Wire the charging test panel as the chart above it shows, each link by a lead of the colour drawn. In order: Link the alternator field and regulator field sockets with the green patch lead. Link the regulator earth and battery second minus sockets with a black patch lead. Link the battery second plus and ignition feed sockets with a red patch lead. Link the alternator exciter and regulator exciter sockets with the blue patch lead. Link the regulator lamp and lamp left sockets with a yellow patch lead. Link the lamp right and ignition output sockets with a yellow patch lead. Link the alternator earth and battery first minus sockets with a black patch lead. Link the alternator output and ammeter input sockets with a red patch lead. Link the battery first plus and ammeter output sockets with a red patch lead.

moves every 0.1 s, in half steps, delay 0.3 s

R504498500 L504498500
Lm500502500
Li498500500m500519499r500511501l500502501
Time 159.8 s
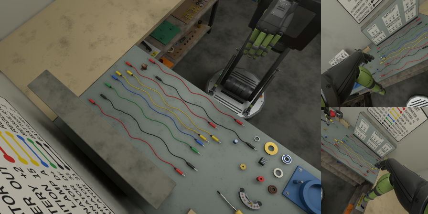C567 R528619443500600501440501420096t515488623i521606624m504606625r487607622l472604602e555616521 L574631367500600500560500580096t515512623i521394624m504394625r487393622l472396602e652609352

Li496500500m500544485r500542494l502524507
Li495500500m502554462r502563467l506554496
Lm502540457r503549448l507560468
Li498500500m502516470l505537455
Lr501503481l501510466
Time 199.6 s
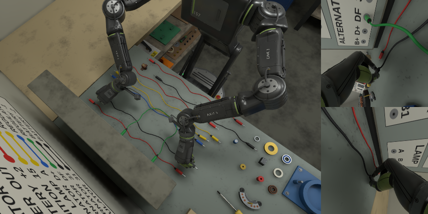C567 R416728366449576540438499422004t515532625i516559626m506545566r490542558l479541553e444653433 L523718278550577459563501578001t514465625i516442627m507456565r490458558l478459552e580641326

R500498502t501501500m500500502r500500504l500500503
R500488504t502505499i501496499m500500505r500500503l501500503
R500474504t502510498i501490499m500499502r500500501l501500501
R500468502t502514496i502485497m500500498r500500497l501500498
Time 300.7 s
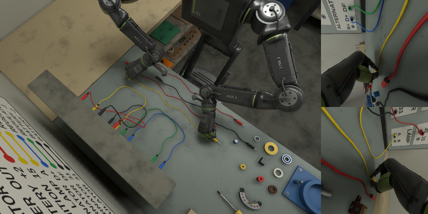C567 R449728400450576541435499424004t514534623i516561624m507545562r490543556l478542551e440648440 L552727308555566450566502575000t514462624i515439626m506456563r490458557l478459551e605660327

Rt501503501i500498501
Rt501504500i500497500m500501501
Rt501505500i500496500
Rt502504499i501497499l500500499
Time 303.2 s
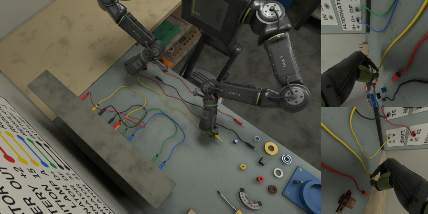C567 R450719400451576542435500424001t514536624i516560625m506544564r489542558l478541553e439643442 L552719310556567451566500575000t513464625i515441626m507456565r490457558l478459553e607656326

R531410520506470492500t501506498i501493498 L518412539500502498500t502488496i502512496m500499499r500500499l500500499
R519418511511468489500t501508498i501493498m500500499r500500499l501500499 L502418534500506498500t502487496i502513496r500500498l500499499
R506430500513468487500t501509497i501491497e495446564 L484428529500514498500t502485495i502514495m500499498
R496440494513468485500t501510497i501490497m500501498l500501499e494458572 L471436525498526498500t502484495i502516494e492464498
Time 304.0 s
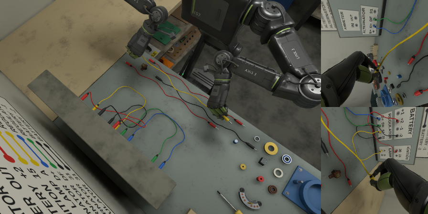C567 R459687404447579530468514406000t514537624i516559625m507545564r490542557l478541552e437621459 L555687323549567444575500566000t514463625i516442626m507455563r490457556l478458551e613643326

R464478470503470486500t502512497i502488496r500500499 L429462516500538500500i501509497
R462484470499472488500t502513496i502488496l500500499 L425464514500538500500t502489497i502511497
R460490470497472490500 L423468514500538502500t502488496i502512496m500500499r500500499
R460494470494472494500 L421472514500538502500t502486496i502513496m500499499l500499500e478486499
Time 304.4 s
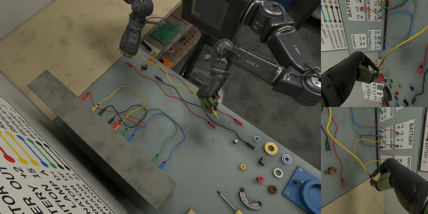C567 R454680398452584524493523403001t514536624i516559625m507545563r490543556l478542551e435620472 L541677326533567433590500544001t514464625i515441626m507455564r490457557l478458551e609637326

R460500470492474498500i501487495 L421476516500538500500t501485495i502515494m500499499l500499499e472484501
R459504472488474499500 L421478516500538500500t502484495i503516494e474490499
R461510472486474499500 L421482518500538502500m500500499e474496499
R463514474486474503500 L421484520502538502500
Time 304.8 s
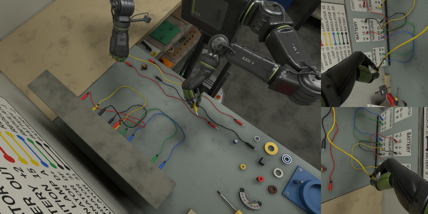C567 R445678390455588512516521404000t514537624i517559625m507545563r490543556l478542551e434624477 L522670328512567427599500516000t515463625i516441626m507455564r490457557l478459552e604633325

R465522476486474505500 L423486522502538502500
R467526476486474505500 L425490522500538502500
R467530476486474505500e498520504 L425494524500538500500
R469532476484476507500 L427496524500538500500
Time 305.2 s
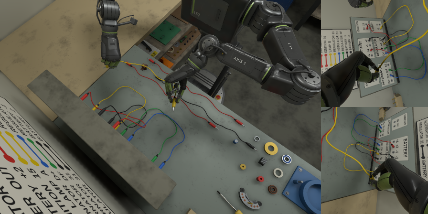C567 R436681383454589495535512407000t514537624i516559625m507545563r490543556l478542551e433629481 L503666332491567426599499487000t514463625i517441626m507455563r490457556l478458551e597631325

R469536478485476509500 L429498524502538502500e466500502
R471540478488474507500t501511496i502490496 L431502524502538502500
R471544476490474505500t501506498i501494498 L433508521500538500500
R471548474492476506500t501508498i501493498 L435514517500540498500
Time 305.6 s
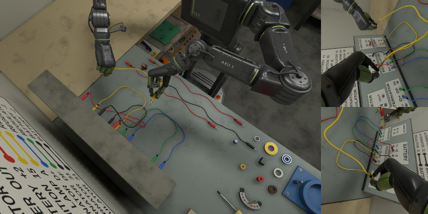C567 R428688376453585476552504414000t514537624i516559625m507545563r490543556l478542551e433634482 L485664337471567432592499460000t514463625i517441626m507455563r490457556l478458551e588632326

R470548470492474506500t501505499i501495499r500500501l501500501 L437516509502540500500
R468548468494476504500m500499501l501499502 L440520499502536502500
R468544464498482502500t501506498i501494498m500499502r500500502 L449526485502530502500
R468536462500488502500t501506498 L457528474500522502500
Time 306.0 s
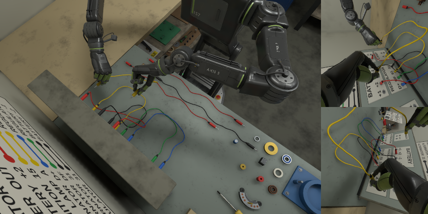C567 R421698370456581461566500425001t514536624i516559625m507545563r490543556l478542551e432642479 L469666341452567443576499435000t514463625i517441626m507455563r490457556l478458551e579631327

R474526467 L472524468500512502500
R481518473 L483520473
R491508485m500500501 L493512484t503486495i501513495r500499499
R496502494 L498504494t503491497i501509497
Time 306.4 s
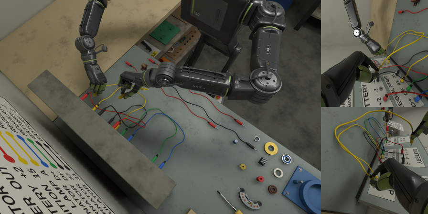C567 R413708362461579453576500435001t514536624i516559625m507544565r490543558l478541552e433653469 L456671339441567456560500420000t514463625i517441626m507455563r490457556l478458551e571637328

L502500498t502492498i500508498m500500501r500500501l501500501
Lm500500502
Lr500501502l501501502
Lm500501502
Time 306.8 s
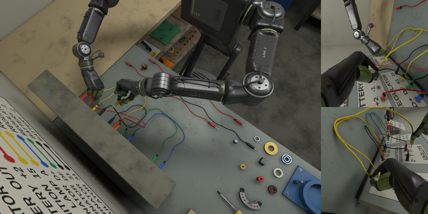C567 R410711358461579453576500436001t514536624i516559625m507544565r490543558l478541553e434656463 L453674334440567457558500419000t515463625i516441626m507455563r490457556l478458551e569641329

hold
hold
R506496500
R506494498 L506496500
hold
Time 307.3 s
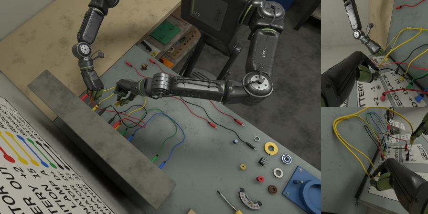C567 R409711358461579453576500436001t514536624i516559625m507544566r490543558l478541552e434656463 L452675334440567457558500419000t515464625i515441626m507456565r490458558l479459553e569641329

R504496500
L504498500
hold
R502496498500504500500
R498496496500508498500
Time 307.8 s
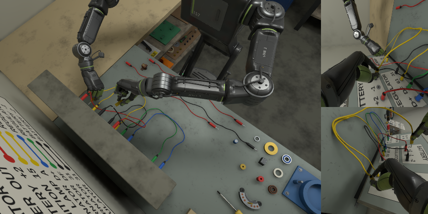C567 R410711358461579453576500436001t514536624i516559625m507544566r490543558l478541553e434656463 L453674334440567457558500419000t515464625i515441626m507456565r490458558l479459553e569641329

R496496492500508498500
R496496492 Lt500491497
R498496494502502500500
R498496494
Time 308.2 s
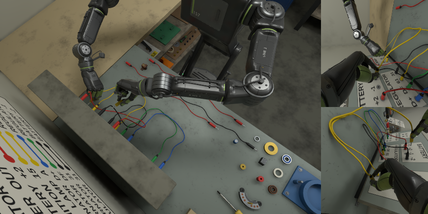C567 R409711357460579455574499433001t514536624i516559625m507544566r490543558l478541553e434655462 L453675334440567457558500419000t515464625i515441626m507456565r490458558l479459553e569641329

R500498496
R500498498
hold
hold
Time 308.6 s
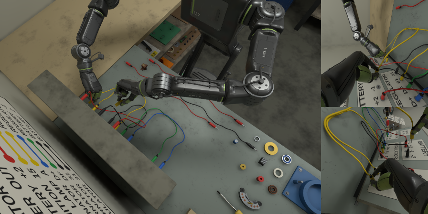C567 R408711355459580456573500432001t514536624i516559625m507544566r490543558l478541552e434655460 L453675334440567457558500419000t515463625i515441626m507456565r490458558l479459553e569641329

hold
R500498500498498502500t501507498i501493498
R498498498496496504500m500500499
R498496496r500500499l500500499
R496496494t501509497i501492497m500501498
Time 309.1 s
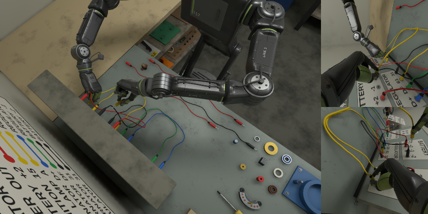C567 R408711355459580456573500432001t514536624i516559625m507544566r490543558l478541553e434655459 L453675334440567457558500419000t515463625i515441626m507456565r490458558l479459553e569641329

R496496494t500510497i501490497l500501499
R496496494500500500500t500512496i501489496r500501499
R496496494t500514495i502487495m500500499
Rt501516495i502486495e501496486
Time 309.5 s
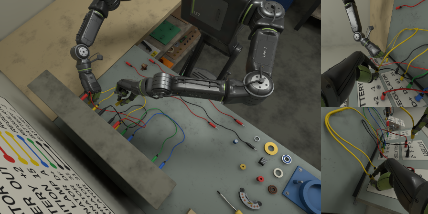C567 R407711354459579454574500433000t515536624i516559625m507545564r490543557l478541552e434656459 L453674334440567457558500419000t515463625i515441626m507456565r490458558l479459553e569641329

Rt501517494i502484494
R500494498i502484494
Ri503484494
Rr500500499
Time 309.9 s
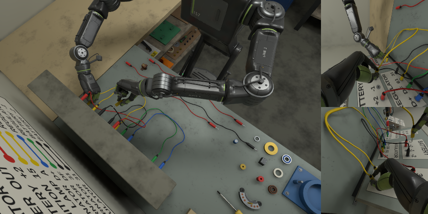C567 R406711354459579454574499433000t515537624i516558625m507545563r490543556l478542551e435656457 L453675334440567457558500419000t515463625i515441626m507456565r490458558l479459553e569641329

hold
Lt500492498i502509497
hold
hold
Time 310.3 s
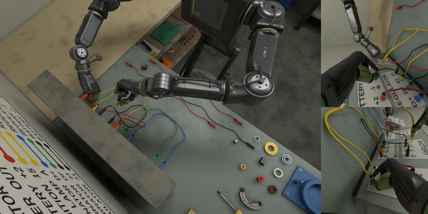C567 R406711354459579454574499433000t515537624i516558625m507545563r490543556l478542551e435656457 L453674334440567457558500419000t515463625i515441626m507456565r490458558l479459553e569641329

hold
hold
R502496500500502502500t501513495i502487495
R504496500t500505498i500495498
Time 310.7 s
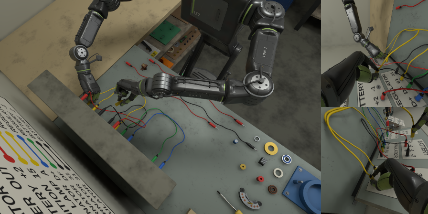C567 R406711354459579454574499433000t515537624i517558625m507545563r490543556l478542551e435656457 L453674334440567457558500419000t514464625i516441626m507456565r490458558l479459553e569641329

R508498504498502500500t500499500i500501500
R511498511t500499500i500502500
R521498523
R529498530t501504499i499498499m499498511r500497510l501497508
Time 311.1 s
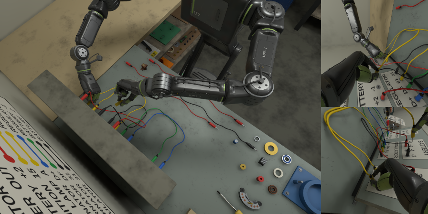C567 R406711354458579454574500432001t514536624i516559625m507545563r490543556l478542551e435656457 L453675334440567457558500419000t514464625i516441626m507456565r490458558l479459553e569641329

R521500521t502512496i501490497m500498509r500497508l501497506
R508498504t502516495i502486496m500500503r500499502l501499502
R500498496502500500500t502515495i502486495m500500497
R498498494t500496501i499504501m500500503r500500503l500500503 Lt502491497
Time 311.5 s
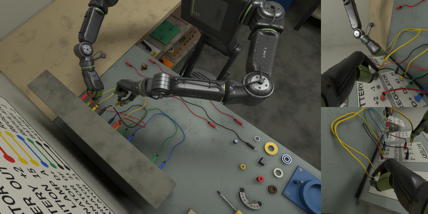C567 R410711358458578454573499432000t515537624i516559624m506543569r490541561l478540556e433655464 L453674334440567457558500419000t514464625i516441626m507456566r490458558l479459553e569641329

R494496492t500501500i500499500m500500504r500500503l500500503
R489494487t501508497i501493497m500501500r500501500l500501500
R485496485t502516494i503485494m500500497r500500497l501500497
R479494483t502518492i503484493m500500497r500500497l501501498
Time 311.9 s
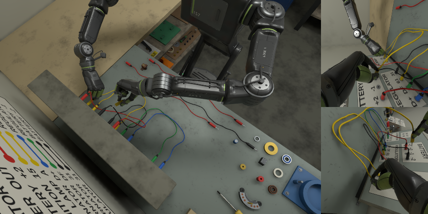C567 R410711358458579455573500432000t516541623i516556624m507543571r490540563l479539558e433655464 L453675334440567457558500419000t514464625i516441626m507456566r490458558l479459553e569641329

R479494481t502520491i503483492m500500497r500500497l501501498
R481494483t501522489i501482491m500500497l500500498
Ri502482491m500500497r500500497l500500498
R485496487t503522489i503484492m500500497l500500498
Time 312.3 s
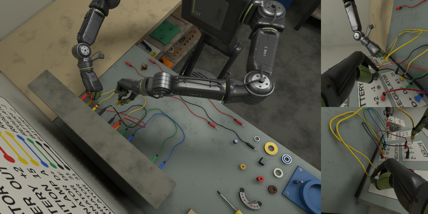C567 R408711356459580455574500433000t518543622i520551622m507543569r490541561l479540556e434656460 L453674334439567457558500419000t514464625i516441626m507456566r490458558l479459553e569641329

Rt502521490i502485493m500500497r500501497l500501498
Rt500495502i498507504m500500509r500499508l500499506
Rt501504499i499503502m500500509r500499508
Rt502515495i501495498m500501504r499500504l500499503
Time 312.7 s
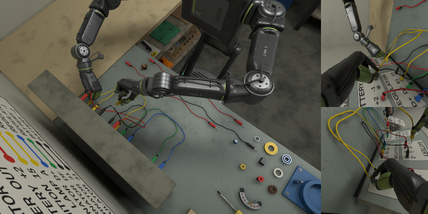C567 R408711356460580455574500433000t515542623i518550622m507544565r490541558l479541553e435656459 L453674334439567457558500419000t514464625i516441626m507456566r490458558l479459553e569641329

R487498489t502518494i501495498m500501497r500500498l500500498
R496496498t501511496i500499500m500500498r500500498l500500498
R510494507t500499499i498508502m500499502r500500501l501500501e495486520 L498500500
R523482517t500490501i497514503m500500504r500500502l500500502 L487496515502498502500
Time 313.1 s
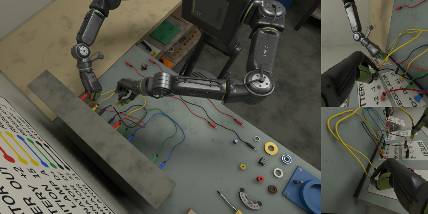C567 R408711355459580455574500433000t516540624i518549622m507544572r490540564l478539558e434656458 L453674334439567457558500419000t514464625i516441626m507456566r490458558l479459553e569641329

R532468530502500506500t500489501i497514503r500500502 L474490535506496506500
R527456549509498515500r500500502l500500502 L465486550511494511500e467492514
R515456565519498523500i499502500 L459486554515490513500
R496462568523498527500 L455488550515490515500
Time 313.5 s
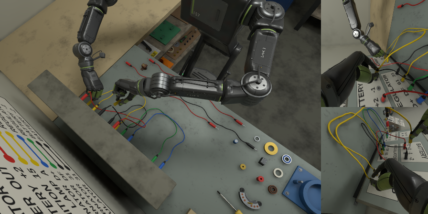C567 R410709357458579455573500432001t516535624i516560625m507544573r490540564l479539558e433653463 L450675335439567457559502420000t514464625i516441626m507456566r490458558l479459553e568641329

R479468565521498525500e500456530 L454490542517490517500t502490497
R460466568513498515500 L448492539519488517500
R450460570504498502500 L440492539519488519500t502491498i500508498
R449456563491498489500 L440494539519488519500t502489497i501509497
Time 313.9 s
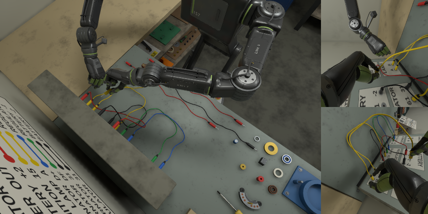C567 R411700372445575464573522435009t515529624i515564625m507544574r490540566l479539560e432642474 L440672347435565460563517425000t514464625i516441626m507456566r490458558l479459553e560640333

R449450547481498479500 L446496531517488517500t502488496i501511496m500499499r500500499l500499499
R450440531477498475500 L447502519515490515500t502487496i502512496m500499498r500499498
R451430517479498477500 L447510509515490515500t502486495i502514495
R458428504487498485500e497490476 L458518498513492513500t502485495i502515495l500500499
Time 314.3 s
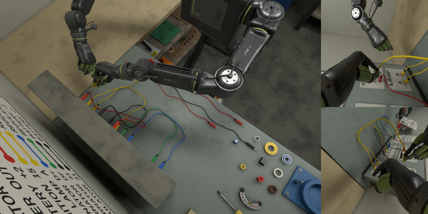C567 R399692386447575462574519435009t515529624i515564625m507544574r490540566l479539560e433640485 L426671355430562464566536434000t515464625i516441626m507456565r490458558l479459553e550647338

R466430494492498494500e494480462 L468524490509494511500t502484495m500500499
R476442493 L481520489t502486495i502513495
R484460495 L490516493t502488496i502512496
R492472498 L496502496t501492498i501508498
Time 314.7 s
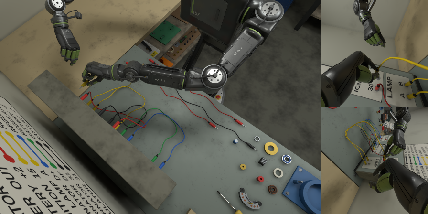C567 R389677388459577451576500435009t515529624i515564625m507544574r490540566l479539560e433641486 L415674356427559465566548443000t515463625i516441626m507455564r490457556l478458551e541657347

R498486500 L500504498m500500501r500501501l501500501
R500494500
Lm500501502
hold
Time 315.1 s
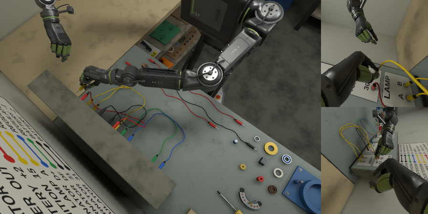C567 R385670387459577451576499435009t515529624i515564625m507544574r490540566l479539560e432638481 L412678354426558465566550444001t515464625i516441626m507455563r490457556l478458551e538657350

hold
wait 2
L508496502
hold
L506498502
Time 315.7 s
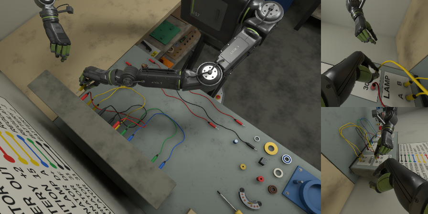C567 R384670387459577451576500435009t515529624i515564625m507544574r490540566l479539560e432638480 L411678354426558465566550444000t515464625i516441626m507456565r490458557l479459552e538657350

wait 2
L500500502r500500501l500501501
L496502502
L496500500
L498498498
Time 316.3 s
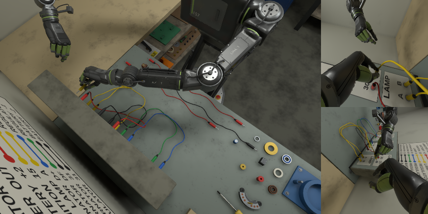C567 R384670387459577451576500435009t515529624i515564625m507544574r490540566l479539560e432638480 L412678354426558465566550444000t515464625i516441626m507456565r490458557l479459552e538657350

L500498496
L502496496
L504498498
R504496500 L504498498t501490497i502510497
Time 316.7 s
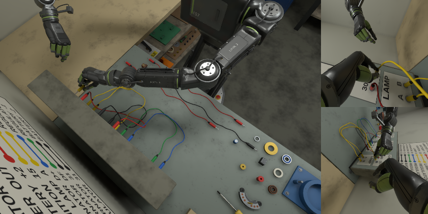C567 R384670387459577451576500435009t515529624i515564625m507544574r490540566l479539560e432638480 L410678353426558465566550444000t515464625i516441626m507456565r490458558l478459553e536654351

Lt500488496i502511496m499499499r499500499l500499499
L504498498t500487496i502512496r499499498
Lt500486495i502514495m500499498l500499499
Lt500485495i502515495
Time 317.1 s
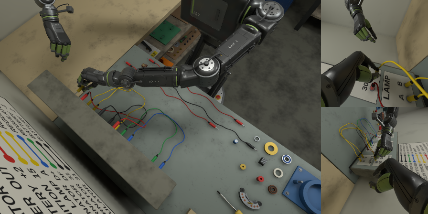C567 R385669387459576451576500435009t515529624i515564625m507544574r490540566l479539560e432638480 L409678352426558465566550444000t515464625i516441626m507456565r490458558l478459553e535651352

Lt500484494i502515494r500500499l500500499
L510500507
L514498509
L512496505t501487496i502513496
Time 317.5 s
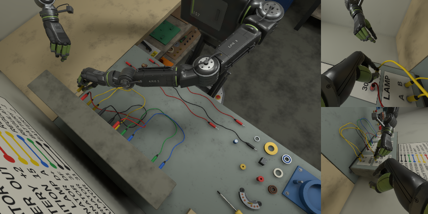C567 R385669387459576451576500435009t515529624i515564625m507544574r490540566l479539560e432638480 L409678352426558465566550444000t515463625i516441626m507455563r490457557l478458552e535650352

L510492501t502491497i502509497
L506496498498502500500t501492498i501508498m500501501r500500501l501500501
L502498498
L500496496t501491498m500501502
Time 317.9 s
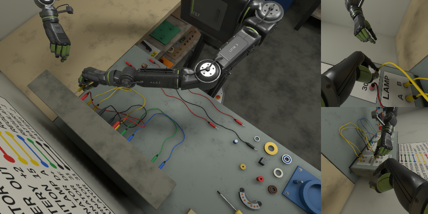C567 R384670387459577451576500435009t515529624i515564625m507544574r490540566l479539560e432638480 L410678353426558465566550444000t514463625i516441626m507455563r490457556l478458551e536655351

L502500498r500501501l501501501
L504498498
L504496500
hold
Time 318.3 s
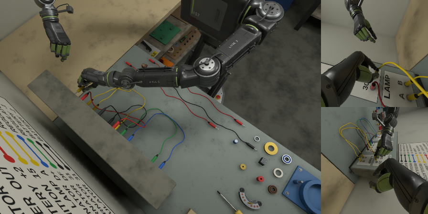C567 R384669387459576451576500435009t515529624i515564625m507544574r490540566l479539560e432637480 L409678352426558465565549443000t514464625i516441626m507456564r490457557l478458552e535649352

hold
hold
L504496500502496498500t501490497i502510497
L504496500504494496500t501488496i502512496m500499499r500499499l500499499
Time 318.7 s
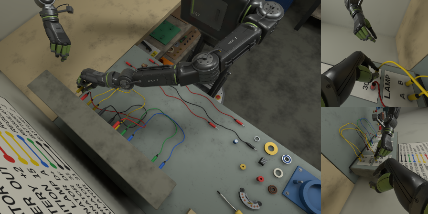C567 R385669387459577451576500435009t515529624i515564625m507544574r490540566l479539560e432637480 L409678351426558465565549443000t514463625i516441626m507456565r490458558l479459552e534646353

L502498498t501486495i502514495
L500500496t501484494i502516494m500499498r500499498
L502498494t502482494i503517494
L502498492t502481493i503518493
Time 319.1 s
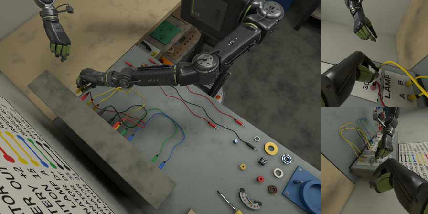C567 R385669387459577451576500435009t515529624i515564625m507544574r490540566l479539560e432638480 L409677351428559465567549445000t514463625i516441626m507456565r490458558l479459552e534647353

L502498492t501480492i503519492
L504500496e496504504
hold
L506498496
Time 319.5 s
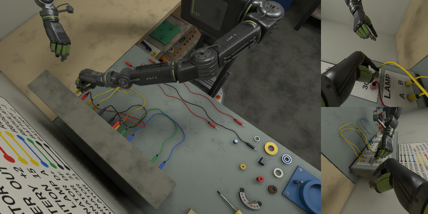C567 R385669387459576451576499435009t515529624i515564625m507544574r490540566l479539560e432638480 L408677350428559465567550445000t515463625i516442626m507455563r490457556l478459551e532643355

hold
hold
hold
hold
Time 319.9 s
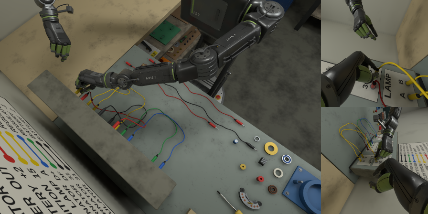C567 R385669387459577451576500435009t515529624i515564625m507544574r490540566l479539560e432637480 L408677350428560465567550445000t514463625i516442626m507455563r490457556l478459551e532643355

L504500504500496502500t502484495i503515495
L506500504500494502500t501494498i501506498
L510500505t500501500i500499500
L513498511t500503500i499497500
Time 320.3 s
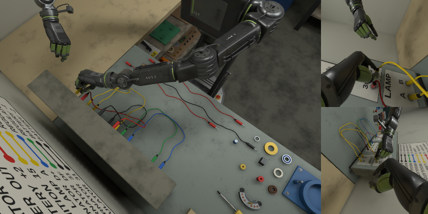C567 R384669387459577451576500435009t515529624i515564625m507544574r490540566l479539560e432637480 L408677350428559465567550445000t514463625i516442626m507455563r490457556l478459551e532643355

L521498523t500503500i499497500
L527498527t501496499i500504499m499502511r500503510l501502508
L519496515500498502500t501491498i501509498m499502510r500502509l501502507
L508496504t502486496i502514496m500500505r500501504l500501503
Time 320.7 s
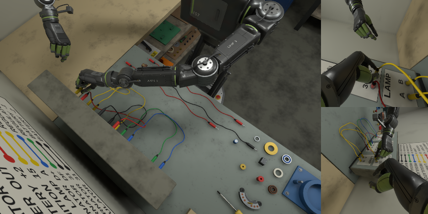C567 R384670387459577451576500435009t515529624i515564625m507544574r490540566l479539560e432637480 L408678351428559463569550447003t514465625i515439626m507455563r490457556l478459551e534652353

L500498500t500501500i500501500m500499503r500500502l500500502
L498498498t500499500i500501500m500500501
L498500492t500497499i500503499m500500498r500500499l500500499
L497502484r500500497
